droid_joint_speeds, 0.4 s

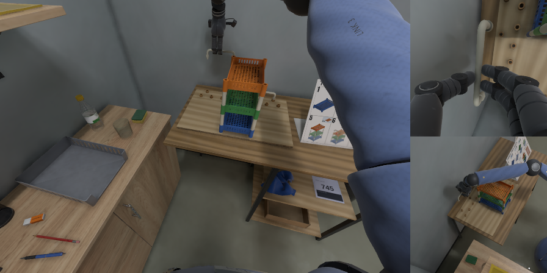R joints 111 6 -119 41 -75 18 -37, 1122 -129 294, 33 -10 -94, -90 26 -34, 7, tips 0 -16 176, 15 13 178, -15 13 178. Torso joints 653. Base. Camera 139 -7 629, 69 -3 -72, -5 -100 0

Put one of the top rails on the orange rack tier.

[0.30, 0.17, -0.11, 0.34, -0.01, 0.16, 0.05, 1.00, 0.000, 0.000, 0.000, 0.000, 0.000, 0.000, 0.000, 0.000, 0.000, 0.000, 0.000, 0.000, -0.002]
